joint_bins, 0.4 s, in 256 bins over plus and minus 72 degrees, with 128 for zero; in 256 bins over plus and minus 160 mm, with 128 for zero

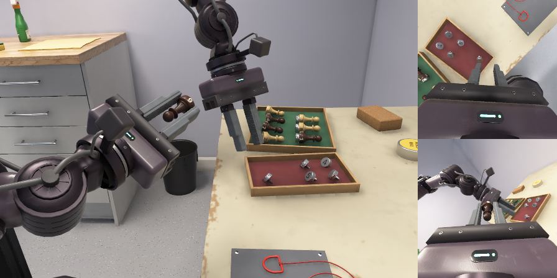R joints 55 9 -83 75 -5 36 -90, 447 269 190, -14 98 16, 79 21 -57, 26. L joints -8 108 -13 118 -40 -3 -71, 458 403 89, 41 -6 -91, -17 -99 -1, 29. Torso joints 691. Camera 803 -10 350, -67 61 -43, 69 72 -5

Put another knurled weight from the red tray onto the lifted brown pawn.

137 132 111 131 150 128 75 0 100 123 154 124 121 113 150 66 128
